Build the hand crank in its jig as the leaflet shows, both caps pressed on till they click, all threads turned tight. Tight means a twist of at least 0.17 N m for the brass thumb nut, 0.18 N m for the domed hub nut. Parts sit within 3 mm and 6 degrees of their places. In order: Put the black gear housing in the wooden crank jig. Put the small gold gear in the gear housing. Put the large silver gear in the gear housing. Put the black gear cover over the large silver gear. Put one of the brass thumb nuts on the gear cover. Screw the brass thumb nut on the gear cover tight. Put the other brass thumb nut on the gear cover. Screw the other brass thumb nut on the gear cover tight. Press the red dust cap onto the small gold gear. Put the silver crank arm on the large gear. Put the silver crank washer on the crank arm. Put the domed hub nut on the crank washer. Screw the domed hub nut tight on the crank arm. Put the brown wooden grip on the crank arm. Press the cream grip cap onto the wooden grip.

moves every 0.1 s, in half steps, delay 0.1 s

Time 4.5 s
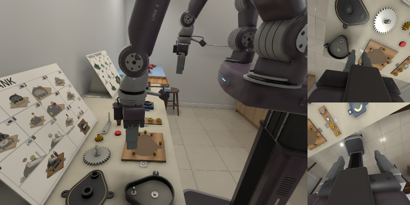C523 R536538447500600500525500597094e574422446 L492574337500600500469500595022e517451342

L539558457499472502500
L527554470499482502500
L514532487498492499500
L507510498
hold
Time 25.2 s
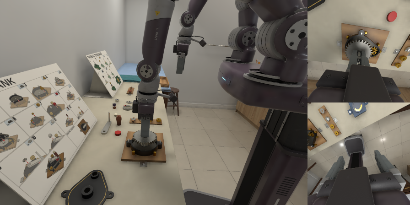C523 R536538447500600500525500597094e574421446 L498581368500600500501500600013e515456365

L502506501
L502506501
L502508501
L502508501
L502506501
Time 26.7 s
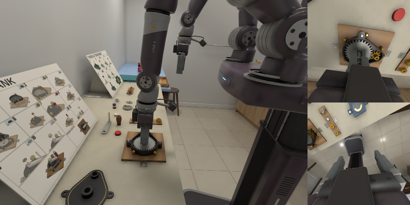C523 R536538447500600500525500597094e574421446 L498588368500600500502500600013e512463366

hold
hold
hold
hold
hold
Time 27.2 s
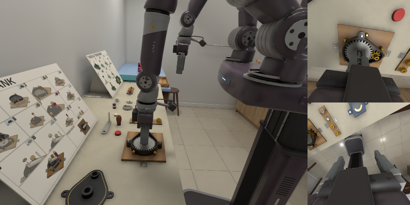C523 R536538447500600500525500597094e574421446 L498588368500600500502500600013e512463366

L502498501500500500511
hold
hold
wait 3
L502470499500500500522
L499440496500498500500
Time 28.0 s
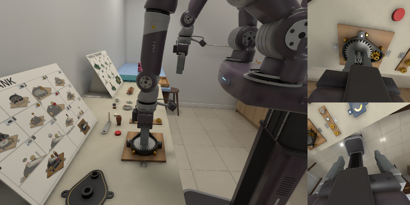C523 R536538447500600500525500597094e574422446 L498588368501600500502500600025e513461365

L484430475500494500500
L464440449500492500500
L447464426500488500500
L437486413500486500500
L432498405498484499500
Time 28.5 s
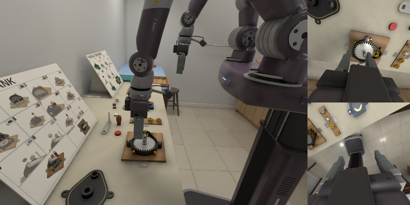C523 R536538447500600500525500597094e574422446 L490575357500600501495499600046e515453354

L432498405498484499500
L434498408498484501500
L435500410498484501500
L437514411498484501500
L443530418499486502500
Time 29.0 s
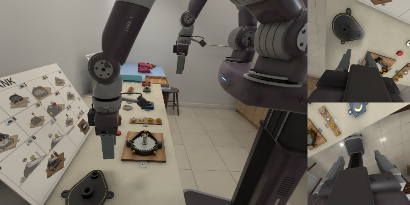C523 R536538447500600500525500597094e574421446 L472575333501600500481500598046e510462339

L461546444499492502500
L479550471498496501500
L492534490
hold
hold
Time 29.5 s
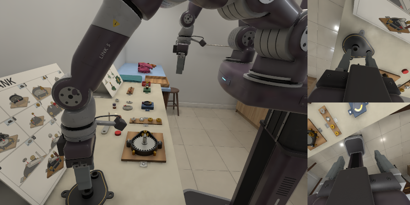C523 R536538447500600500525500597094e574421446 L464585323501600500475500597046e507474334

hold
L505518491499496502500
L507536481
L506544485500496500500
L502540492
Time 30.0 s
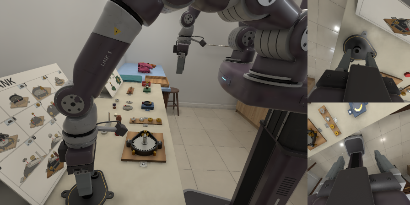C523 R536538447500600500525500597094e574421446 L465590320500600500473500596046e506479332

L502524499
hold
hold
hold
hold
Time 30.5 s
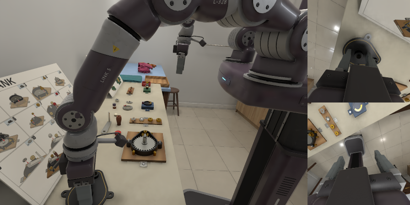C523 R536538447500600500525500597094e574421446 L465595320500600500472500596046e506482332

L502498501500500500460
L502498501500500500460
L503498503500500500460
L503498503500500500490
L502498501500500500490
L502498501500500500490
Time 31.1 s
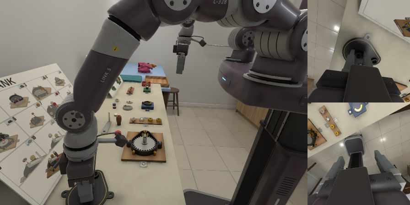C523 R536538447500600500525500597094e574421446 L465595320500600500472500596027e506482332

hold
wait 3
L501468502
L505436505
L512408518
L526400534
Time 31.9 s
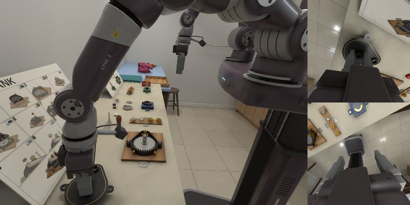C523 R536538447500600500525500597094e574421446 L465584321500600500472500596027e508472333

L544422559
L557450582
L564476592
L567490597
L569496597
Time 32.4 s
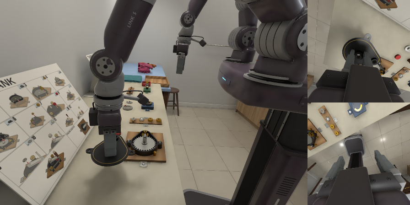C523 R536538447500600500525500597094e574422446 L479573341500600499472501596027e514455345

L567496597
L569498597
L566500594502502499500
L556508577
L541514557
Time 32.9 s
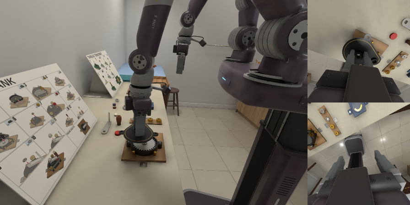C523 R536538447500600500525500597094e574422446 L496574364500600499473501596027e518451362

L521510530
L510502511
hold
hold
hold
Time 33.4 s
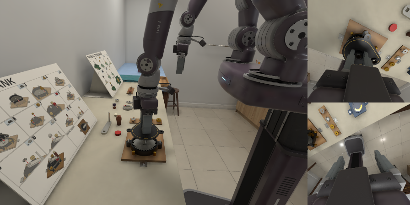C523 R536538447500600500525500597094e574421446 L498576368500600500473500596027e518452364

L502500501
L502506501
L502508501
L502508501
L502508499
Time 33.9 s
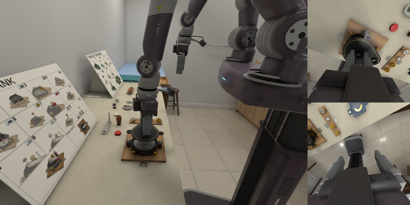C523 R536538447500600500525500597094e574422446 L498578368500600500473500596027e517454365

L502508499
L502506501
L502506501
L502508501
L502508501
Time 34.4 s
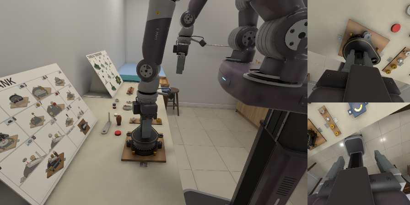C523 R536538447500600500525500597094e574421446 L498581368500600500473500596027e516456365

L502508501
L502506501
L502506501
L502508501
L504508499
